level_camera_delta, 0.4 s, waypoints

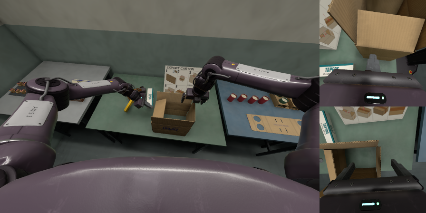R 201 546 382, 2 98 19, 99 0 -10, 109. L -71 660 419, 64 77 -8, -13 0 -99, 0. Base. Camera 847, 0 84 54, 100 0 0

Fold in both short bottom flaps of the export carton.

R500522499500504500500 L500501500 B500500500
